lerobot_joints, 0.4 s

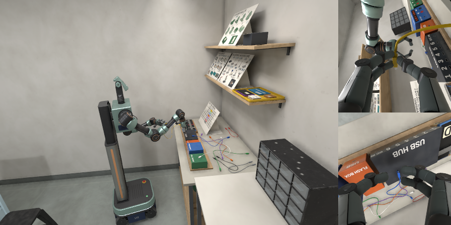R joints 41 -8 87 4 -111 -55, 635 -146 974, 28 18 -94, 45 84 30, 21, tips 0 -19 129, 12 19 131, -12 19 131. L joints -9 0 115 91 -63 -100, 462 28 1017, 43 -89 14, 42 6 -90, 3, tips 0 12 145, 12 -8 147, -12 -8 147. Torso joints 699. Base. Camera 109 -1666 1800, 22 91 -35, 96 -26 -8
{"right_j1.pos": 40.6, "right_j2.pos": -7.7, "right_j3.pos": 87.3, "right_j4.pos": 3.6, "right_j5.pos": -110.7, "right_j6.pos": -54.7, "right_grip.pos": 17, "right_thumb_x.pos": 0.0, "right_thumb_y.pos": -19.5, "right_thumb_z.pos": 129.4, "right_index_x.pos": 11.5, "right_index_y.pos": 18.8, "right_index_z.pos": 130.9, "right_middle_x.pos": -11.5, "right_middle_y.pos": 18.6, "right_middle_z.pos": 130.7, "left_j1.pos": -9.3, "left_j2.pos": -0.1, "left_j3.pos": 115.4, "left_j4.pos": 90.9, "left_j5.pos": -63.4, "left_j6.pos": -100.1, "left_grip.pos": 2, "left_thumb_x.pos": 0.0, "left_thumb_y.pos": 11.5, "left_thumb_z.pos": 145.1, "left_index_x.pos": 11.5, "left_index_y.pos": -8.4, "left_index_z.pos": 146.6, "left_middle_x.pos": -11.5, "left_middle_y.pos": -8.1, "left_middle_z.pos": 146.6, "t1.pos": 698.8, "forward.pos": 0.0, "left.pos": 0.0, "turn_left.pos": 0.0}

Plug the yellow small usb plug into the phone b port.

{"right_j1.pos": 41.1, "right_j2.pos": -7.7, "right_j3.pos": 87.1, "right_j4.pos": 5.2, "right_j5.pos": -110.9, "right_j6.pos": -54.0, "right_grip.pos": 17, "right_thumb_x.pos": 0.0, "right_thumb_y.pos": -19.3, "right_thumb_z.pos": 129.5, "right_index_x.pos": 11.5, "right_index_y.pos": 18.8, "right_index_z.pos": 130.4, "right_middle_x.pos": -11.5, "right_middle_y.pos": 18.4, "right_middle_z.pos": 130.5, "left_j1.pos": -5.8, "left_j2.pos": -0.3, "left_j3.pos": 117.7, "left_j4.pos": 71.4, "left_j5.pos": -65.1, "left_j6.pos": -95.3, "left_grip.pos": 0, "left_thumb_x.pos": 0.0, "left_thumb_y.pos": -2.2, "left_thumb_z.pos": 139.0, "left_index_x.pos": 11.5, "left_index_y.pos": 2.6, "left_index_z.pos": 141.6, "left_middle_x.pos": -11.5, "left_middle_y.pos": 2.9, "left_middle_z.pos": 141.6, "t1.pos": 698.8, "forward.pos": 0.0, "left.pos": 0.1, "turn_left.pos": 0.0}
